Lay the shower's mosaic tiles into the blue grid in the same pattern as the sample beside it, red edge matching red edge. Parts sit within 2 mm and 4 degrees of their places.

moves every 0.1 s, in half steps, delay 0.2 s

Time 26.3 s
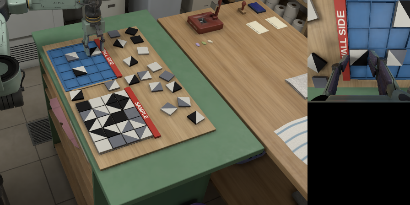C544 R455762593500600500410500456056e369701566

R500498500
R500488500
R503478500e504484495
R516470503500502500500
R532472505500506500500
R556478507500510500500
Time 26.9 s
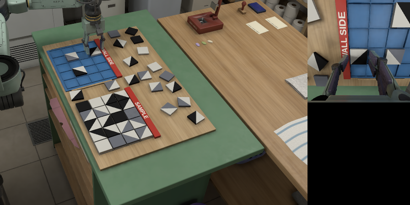C544 R456759594500600500410500456056e371699565

R576486511500512500500
R595492513500514500500e597502514
R604498515500514500500e602504508
R609500515501516498500e610510505
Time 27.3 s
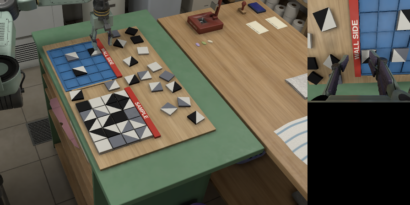C544 R469754595500600500407500463056e386699568

R605504514501516498500e607516499
R602512514503516500500e609520493
R597518514503516500500e604524487
R578518512501512498500e585522484
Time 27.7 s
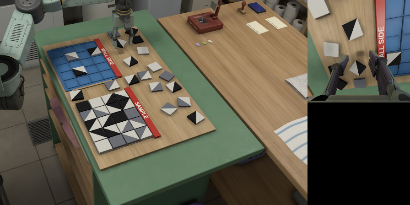C544 R491755599500600499403500474056e410702568

R562518509501510498500e569518484
R541514507
R522508505
R507504504501502498500
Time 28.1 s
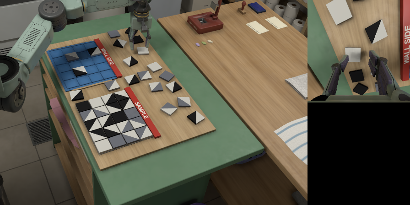C544 R507758600500600499402499482056e425706565

R502502501
hold
hold
hold
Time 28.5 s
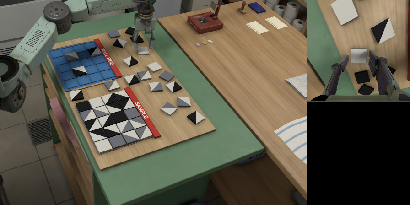C544 R508759601500600500401500483056e426707565

R502510501
R502522501
R502522501
R500514500
hold
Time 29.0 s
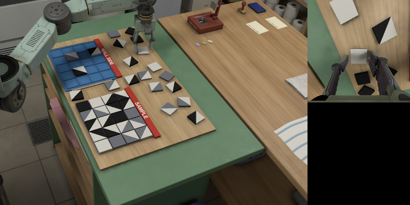C544 R509762601500600500401500483056e426708565

hold
hold
R500500500500500500488
hold
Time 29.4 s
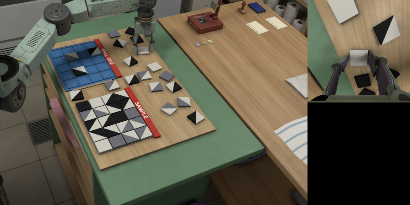C544 R509763601500600500401500483056e426709565

hold
hold
R500500500500500500494
hold
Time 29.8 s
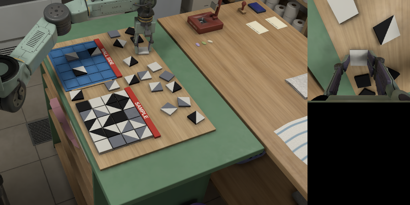C544 R509763601500600500401500483047e426709565

hold
hold
R500492500
R500480500
R492468501500498500500
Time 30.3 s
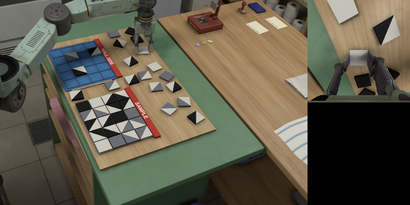C544 R509763601500600500401500483047e426709565

R476464498
R451468496500496500500
R428476493500492500500e419472517
R405486493499490502500e399472516
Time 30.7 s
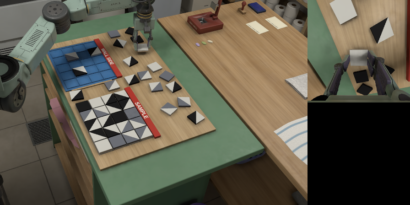C544 R505757601500600500402500482047e420705566

R392492490499490502500e386480513
R387496490497488500500e381486506
R382498489497488500500e380486498
R382500489497488500500e384488490
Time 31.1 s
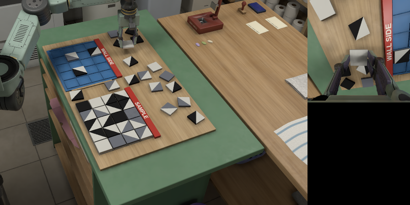C544 R485754599500600501403501475047e397700569

R382500489499488502500e387490483
R384500490499488502500e392492477
R381500491499488502500e393494470
R387504490499490502500e401500466
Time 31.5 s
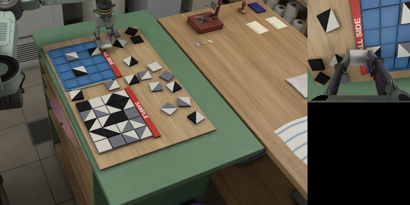C544 R461754597501600501406501467047e372698566

R390510490499490502500e405504461
R404514491499490502500e419506463
R424516495497492500500e438504468
R447514495499494502500
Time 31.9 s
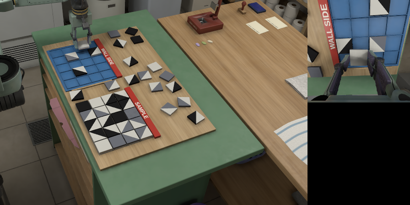C544 R437755595500600501409501460047e352698558

R468512498
R484506497
hold
hold
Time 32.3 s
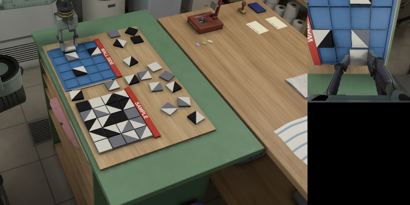C544 R427758594500600500410500456047e346699554

hold
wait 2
R502508501
R502518501
R500518500
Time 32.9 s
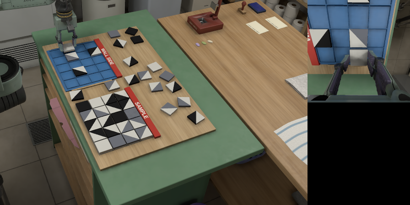C544 R427758594500600500410500456047e346699554

R500512500
R499506502
R500504500500500500510
R500502500500500500509
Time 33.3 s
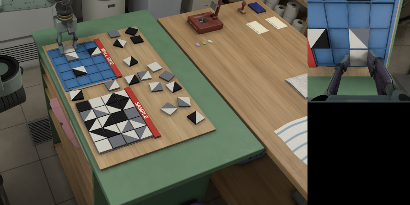C544 R427761594500600500410500456047e345701555

hold
hold
hold
hold
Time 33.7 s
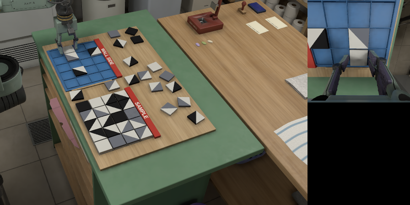C544 R427762594500600500410500456056e345701555

R500498500
R500488500
R502478501
R512472504500504500500
R526472509500510500500
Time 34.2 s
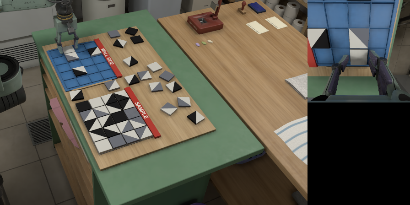C544 R427760594500600500410500456056e346700554

R549478516500518500500e545492524
R566486523500526500500e562496532
R581492527500532500500e575504538
R588496528500534500500e582510539
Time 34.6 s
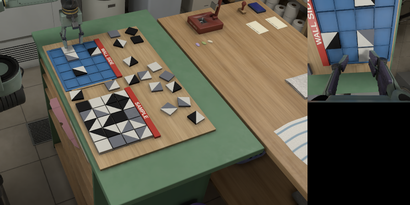C544 R436755597500600500405500468056e355699559

R591498531501536498500e589510536
R593500532501538498500e590514532
R591502531501536498500e592514526
R591506531501536498500e596514522
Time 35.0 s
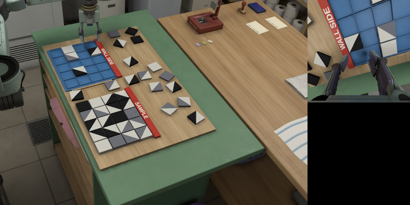C544 R455754604500600499400500494056e373701567

R587512530503534500500e591518515
R584516530503534500500e588520510
R571518524501528498500e576518505
R553518520501522498500
